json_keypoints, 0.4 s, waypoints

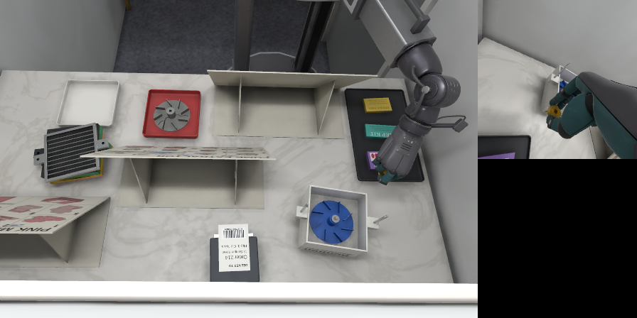R 755 135 153, 0 0 -100, 88 -47 0, 17, tips 15 29 122, 24 60 122, 6 63 123, -8 28 65, -16 31 56. Base. Camera 1032 -267 902, -40 4 -92, 3 100 3
{"arm": {"points": [754.8, 135.2, 272.6, 738.3, 143.5, 152.6, 771.3, 126.1, 152.7], "thumb": [15.1, 29.4, 121.8], "index": [24.1, 60.3, 122.4], "middle": [6.1, 63.4, 122.9], "ring": [-7.7, 28.1, 64.7], "little": [-16.5, 30.7, 56.4]}, "base": [0.0, 0.0, 0.000]}

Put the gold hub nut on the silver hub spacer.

{"arm": {"points": [767.6, 96.6, 285.4, 756.7, 98.3, 165.3, 778.8, 93.5, 165.4], "thumb": [16.0, 43.7, 116.9], "index": [22.3, 56.4, 121.8], "middle": [5.7, 56.2, 119.9], "ring": [-8.0, 28.3, 63.2], "little": [-16.2, 30.8, 57.3]}}
